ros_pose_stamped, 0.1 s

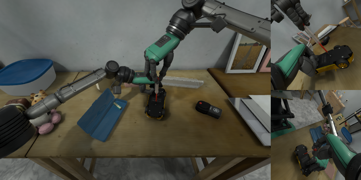R 555 -38 177, 1 -4 -100, -47 88 -4, 3, tips 15 39 125, 24 55 125, 6 57 125, -10 43 56, -22 42 51. L 613 -48 51, 7 -47 -88, -9 88 -47, 0, tips 21 -44 80, 17 -50 125, 6 -44 74, -10 -40 66, -22 -38 60. Base. Head 5 25. Camera 221 7 420, 74 7 -66, 8 -100 -2
right_pose: {position: {x: 0.5553, y: -0.0384, z: 0.1774}, orientation: {x: -0.241, y: 0.970, z: -0.020, w: 0.000}}
right_gripper: {position: 0.0025}
right_thumb: {thumb_x: 0.0146, thumb_y: 0.0385, thumb_z: 0.1247}
right_index: {index_x: 0.0240, index_y: 0.0554, index_z: 0.1253}
right_middle: {middle_x: 0.0064, middle_y: 0.0567, middle_z: 0.1250}
right_ring: {ring_x: -0.0103, ring_y: 0.0428, ring_z: 0.0562}
right_little: {little_x: -0.0219, little_y: 0.0419, little_z: 0.0513}
left_pose: {position: {x: 0.6133, y: -0.0479, z: 0.0514}, orientation: {x: -0.050, y: 0.968, z: -0.243, w: 0.023}}
left_gripper: {position: 0.0000}
left_thumb: {thumb_x: 0.0208, thumb_y: -0.0437, thumb_z: 0.0804}
left_index: {index_x: 0.0167, index_y: -0.0505, index_z: 0.1253}
left_middle: {middle_x: 0.0059, middle_y: -0.0437, middle_z: 0.0743}
left_ring: {ring_x: -0.0099, ring_y: -0.0400, ring_z: 0.0663}
left_little: {little_x: -0.0220, little_y: -0.0384, little_z: 0.0598}
base: {forward: 0.0000, left: 0.0000, turn_left: 0.000}
head: {pan: 0.081, tilt: 0.429}

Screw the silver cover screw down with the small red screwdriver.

right_pose: {position: {x: 0.5571, y: -0.0463, z: 0.1749}, orientation: {x: -0.253, y: 0.967, z: 0.011, w: 0.001}}
right_gripper: {position: 0.0000}
right_thumb: {thumb_x: 0.0155, thumb_y: 0.0494, thumb_z: 0.1214}
right_index: {index_x: 0.0224, index_y: 0.0494, index_z: 0.1232}
right_middle: {middle_x: 0.0062, middle_y: 0.0520, middle_z: 0.1229}
right_ring: {ring_x: -0.0106, ring_y: 0.0422, ring_z: 0.0557}
right_little: {little_x: -0.0212, little_y: 0.0410, little_z: 0.0520}
left_pose: {position: {x: 0.6140, y: -0.0479, z: 0.0498}, orientation: {x: -0.050, y: 0.969, z: -0.242, w: 0.023}}
left_thumb: {thumb_x: 0.0208, thumb_y: -0.0438, thumb_z: 0.0803}
left_index: {index_x: 0.0158, index_y: -0.0541, index_z: 0.1251}
left_middle: {middle_x: 0.0059, middle_y: -0.0437, middle_z: 0.0742}
left_ring: {ring_x: -0.0100, ring_y: -0.0398, ring_z: 0.0667}
left_little: {little_x: -0.0220, little_y: -0.0384, little_z: 0.0602}
head: {pan: 0.078, tilt: 0.429}
